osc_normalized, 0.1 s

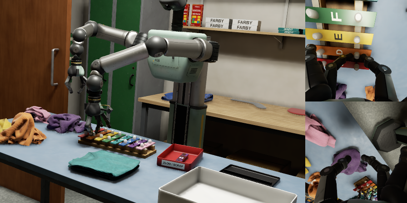R 448 -383 985, 0 0 -100, -90 43 0, 24, tips 0 -22 145, 23 102 129, 0 20 147, -23 102 129. L 622 11 868, -5 -1 -100, 97 25 -5, 17, tips 0 19 145, 23 -96 134, 0 -15 147, -23 -94 136. Base. Camera 1764 1395 1380, -73 -66 -19, -68 73 8

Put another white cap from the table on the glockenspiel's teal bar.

[0.000, 0.000, 0.000, 0.000, 0.000, 0.000, 0.61, 0.000, 0.000, 0.000, 0.000, 0.000, 0.000, 0.000, 0.000, 0.000, 0.000, 0.000, 0.000, 0.000, 0.000, 0.000, 0.000, 0.000, 0.000, 0.61, 0.000, -0.010, 0.000, 0.000, -0.009, -0.007, 0.000, 0.000, 0.000, 0.000, 0.000, 0.000, 0.000, 0.000, 0.000]
